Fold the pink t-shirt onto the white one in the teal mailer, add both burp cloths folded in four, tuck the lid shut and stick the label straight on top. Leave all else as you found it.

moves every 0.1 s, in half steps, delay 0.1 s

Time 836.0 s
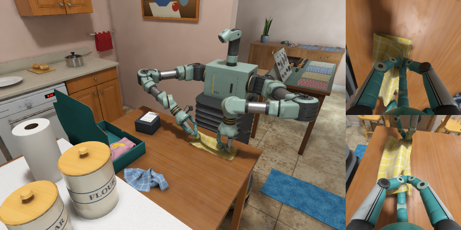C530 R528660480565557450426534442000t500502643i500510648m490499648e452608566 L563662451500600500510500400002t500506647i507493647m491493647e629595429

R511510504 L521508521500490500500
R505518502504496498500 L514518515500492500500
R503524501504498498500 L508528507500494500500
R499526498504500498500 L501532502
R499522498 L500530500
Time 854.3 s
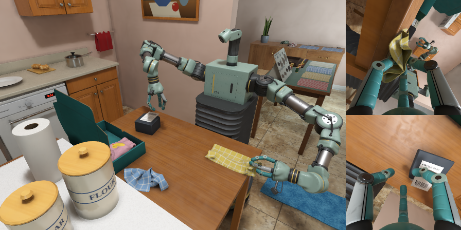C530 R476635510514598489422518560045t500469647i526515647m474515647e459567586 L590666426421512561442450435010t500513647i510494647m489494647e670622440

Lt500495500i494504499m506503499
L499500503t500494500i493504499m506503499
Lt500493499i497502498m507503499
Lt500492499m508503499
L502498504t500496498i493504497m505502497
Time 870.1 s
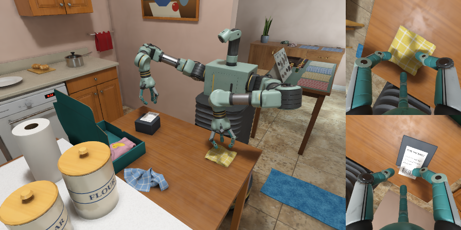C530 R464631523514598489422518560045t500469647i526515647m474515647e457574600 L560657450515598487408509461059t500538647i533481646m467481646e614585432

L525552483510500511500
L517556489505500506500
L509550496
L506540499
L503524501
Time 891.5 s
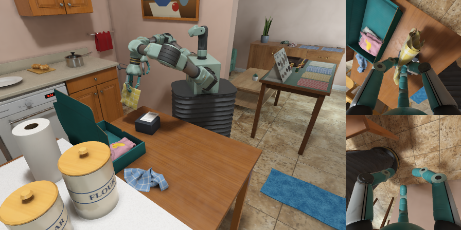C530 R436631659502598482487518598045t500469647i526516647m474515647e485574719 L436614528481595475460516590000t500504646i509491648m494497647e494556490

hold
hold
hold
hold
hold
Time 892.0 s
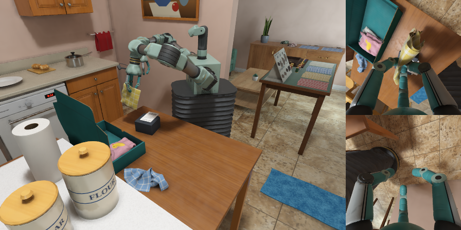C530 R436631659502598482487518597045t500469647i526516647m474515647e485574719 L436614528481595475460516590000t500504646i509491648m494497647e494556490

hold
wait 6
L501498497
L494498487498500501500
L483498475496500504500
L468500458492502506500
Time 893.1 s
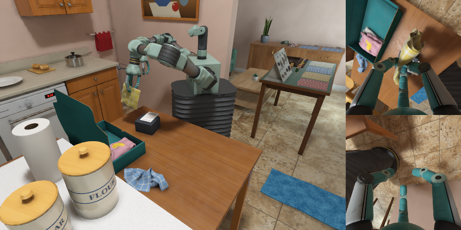C530 R436631659502598482487518597045t500469647i526516647m474515647e485574719 L435614527481595475460516590000t500504646i509491648m494497647e494556490

L456500444490502507500
L449502434488502508500
L444502429487502509500
L444504428487502511500
L444504428486502512500
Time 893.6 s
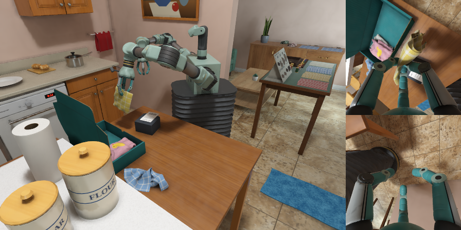C530 R436631659502598482487518597045t500469647i526516647m474515647e485574719 L425614515476592468460521589000t500504646i509491648m494497647e494557489

L445506427486502512500
L446508428485502510500
L446508428486500512500
L444510429486500512500
L447514430486500512500
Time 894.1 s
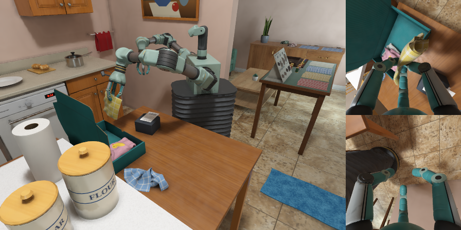C530 R436631659502598482487518597045t500469647i526516647m474515647e485574719 L412616501469586460459526587000t500504646i509491648m494497647e492561488

L447518430486502512500
L448524432486502512500
L449530434486502512500
L452538435486502512500
L453542437486502512500
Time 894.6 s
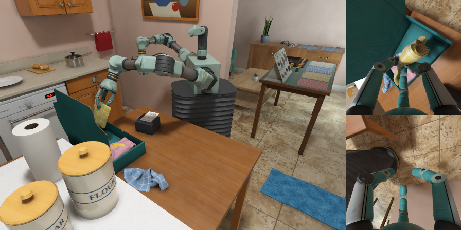C530 R436631659502598482487518597045t500469647i526516647m474515647e485574719 L401621487462579452458531585000t500504646i509491648m494497647e488567487

L456548439487502511500
L458554443491500509500
L463562449493500508500
L469566455
L476560465
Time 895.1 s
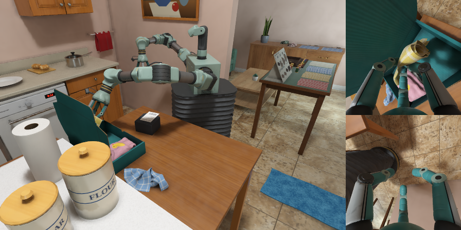C530 R436631659502598482487518597045t500469647i526516647m474515647e485574719 L391632475458573447456535583000t500504646i509490648m494497647e484576486

L485548474
L493528486
L499512494
L502502499498500501500
hold
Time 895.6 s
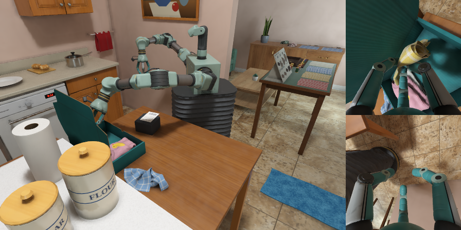C530 R436631659502598483487518597045t500469647i526516647m474515647e485574719 L388640470457572446456535582000t500504646i509490648m494497647e481583486

hold
hold
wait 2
L499500494497500504500
L496502487494500505500
L493508477489500510500
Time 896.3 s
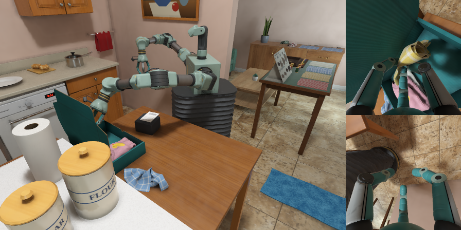C530 R436631659502598482487518597045t500469647i526516647m474515647e485574719 L388640470456571445455536582000t500504646i509490648m494497647e481584486

L490514471486500512500
L488522472484500513500
L487530475484500513500
L491536482487500511500
L495538489491502509500
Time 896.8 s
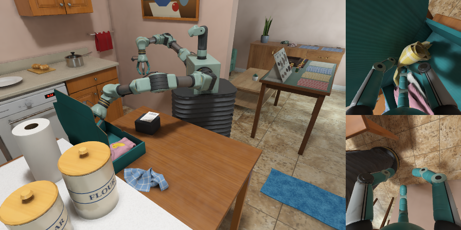C530 R436631659502598483487518597045t500469647i526516647m474515647e485574719 L385644465451562439452540578000t500504646i509490648m494497647e480588486

L503538501
L512536510
L519532520500500500500
L523526524
L526522529503500496500
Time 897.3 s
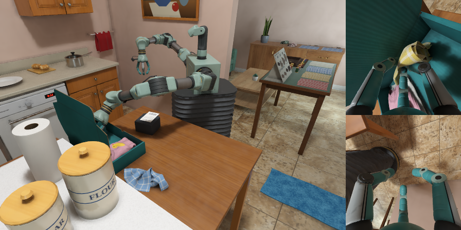C530 R436631659502598483486518598045t500469647i526516647m474515647e485574719 L386652466449559437452541577000t500504646i509490648m494497647e480592485

L526518529503500496500
L522512527505500497500
L518506522
L513502513504498498500
hold
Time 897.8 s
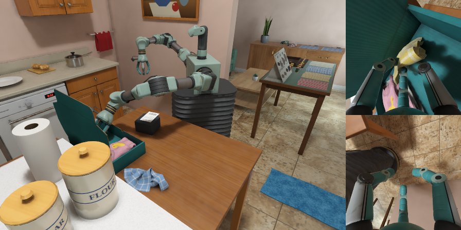C530 R436631659502598482487518597045t500469647i526516647m474515647e485574719 L390656471450561439452540578000t500504646i509490648m494497647e480592484

hold
L503498501500500500500
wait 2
L503482501504500498500
L505466502507500496500
L506440504513500494500
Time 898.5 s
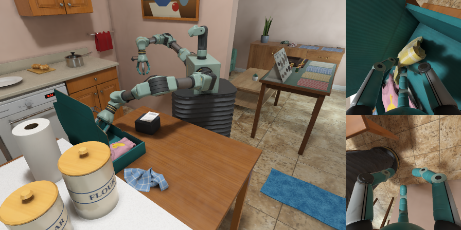C530 R436631659502598483487518598045t500469647i526516647m474515647e485574719 L390655472451563439452539579000t500504646i509490648m494497647e480591485

L511424508518498491500
L512414514521496489500
L513414518526494489500
L514426520531488491500
L515438521535482494500
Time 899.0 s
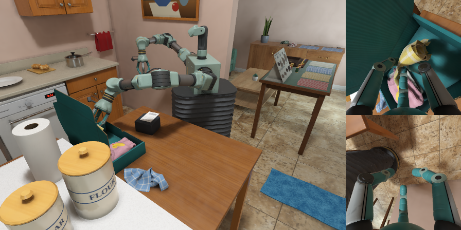C530 R436631659502598482486518597045t500469647i526516647m474515647e485574719 L392641475457573447453531582000t500504646i509490648m494497647e483583484

L517448525536476495500
L517452530536474495500
L519454533537474497500
L520456535537474497500
L521460532537474497500
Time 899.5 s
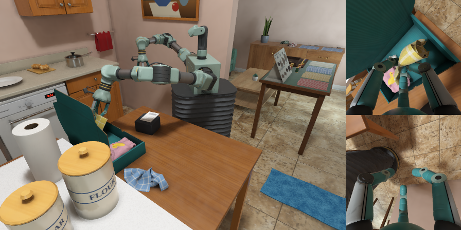C530 R436631659502598482487518597045t500469647i526516647m474515647e485574719 L396631481467586461440513579000t500504646i508490648m494497648e484577486

L520462530537472497500
L519470529537472497500
L515474526537472497500
L513482521535472498500
L510486515532470502500
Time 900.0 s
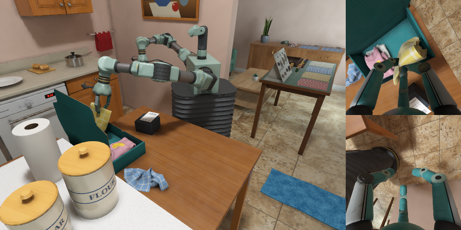C530 R436631659502598482487518597045t500469647i526516647m474515647e485574719 L399625487475595479426495567000t500504646i508491648m494497648e484575488

L506492513529466504500
L504492512528464506500
L499494512526464507500
L496494513526464507500
L491494513524464508500
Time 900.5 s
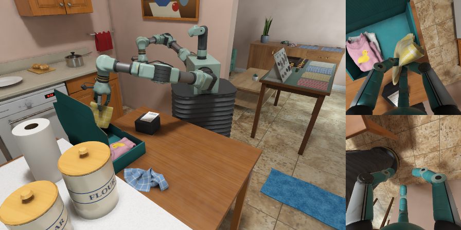C530 R436631659502598483487518597045t500469647i526516647m474515647e485574719 L399624490475597493413481545000t500504646i508491648m494497648e484576487

L487494515524462508500
L486496516524462508500
L484496517526464507500
L481496516526464507500
L480496514526464507500
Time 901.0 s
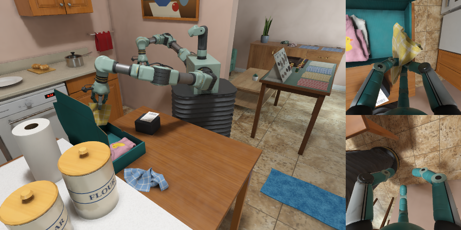C530 R436631659502598482487518597045t500469647i526516647m474515647e485574719 L396623494471596503406471516000t500504646i508491648m494497648e483578487

L478496513524462508500
L477496512524464508500
L473500513530468510500
L470500511533476512500
L462502514537482515500
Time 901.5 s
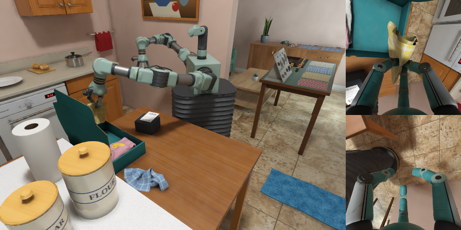C530 R436631659502598482487518597045t500469647i526516647m474515647e485574719 L390623497464592513407466487000t500504646i508491648m494498648e481582487

L454506516539484516500
L447508520540486518500
L445510521540486518500
L449514519540488518500
L456520515538488519500
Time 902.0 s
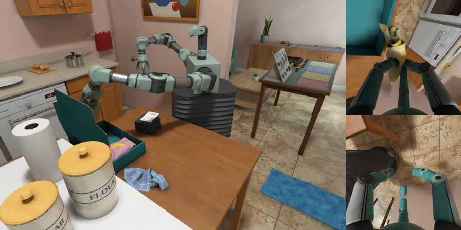C530 R436631659502598483487518598045t500469647i526516647m474515647e485574719 L379624501452581533413463467000t500504646i508491648m493498648e477589489

L467534510534490519500
L473550504530494519500
L481566498521496516500
L488576495516498514500
L495570494513500512500
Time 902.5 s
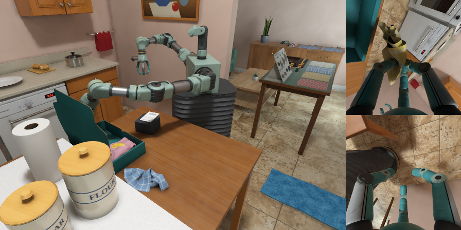C530 R436631659502598483486518597045t500469647i526516647m474515647e485574719 L372633503442567546420462454000t500504646i507491647m493498648e476601489

L499558494509500509500
L501534497
hold
hold
hold
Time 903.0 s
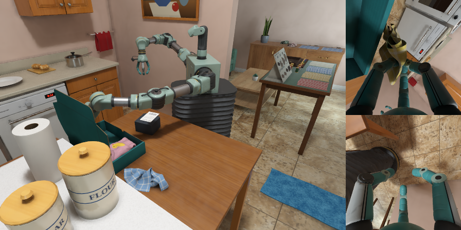C530 R436631659502598483487518598045t500469647i526516647m474515647e485574719 L371643502439562549422460452000t500504646i507491647m493498648e476610488

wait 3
L506496504
hold
L508496503
hold
hold
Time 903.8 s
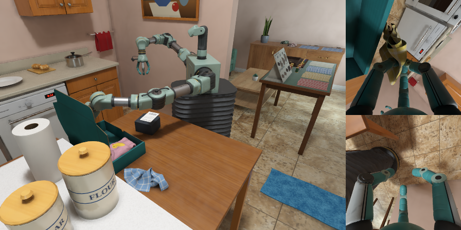C530 R436631659502598482487518597045t500469647i526516647m474515647e485574719 L371643503439562549422460452000t500504646i507491647m493498648e477610488

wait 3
L507500496
L513506491
L521512485
L527516478
L529518474
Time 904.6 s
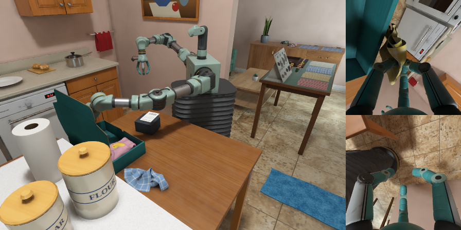C530 R436631659502598482487518597045t500469647i526516647m474515647e485574719 L372644502439562549422460452000t500504646i507491647m493498648e478611486

L531518473
L531516473
L533514472499500498500
L535512471498500496500
L535512471496500497500
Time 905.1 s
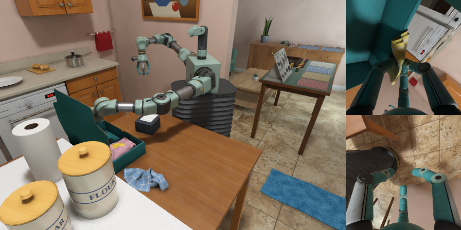C530 R436631659502598482487518597045t500469647i526516647m474515647e485574719 L378648496439562549422460452000t500504646i507491647m493498648e484614480

L535512471496500496500
L535512471496500496500
L533512472494500492500
L534514474493500490500
L532516475492500488500
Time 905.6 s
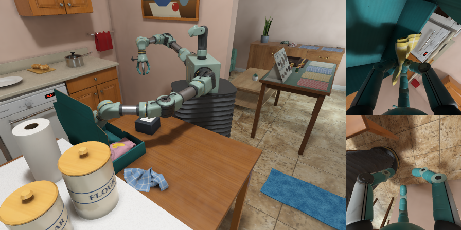C530 R436631659502598483487518598045t500469647i526516647m474515647e485574719 L384651490441565547420461453000t500504646i507491647m493498648e489615474

L533516477492500488500
L529514481492500488500
L521510485494500492500
L513506491
L509502496496500497500
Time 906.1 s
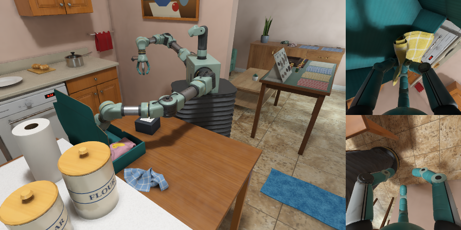C530 R436631659502598483487518598045t500469647i526516647m474515647e485574719 L390655485446572543418465455000t500504646i507491647m493498648e491613472

L504500500
hold
hold
hold
hold
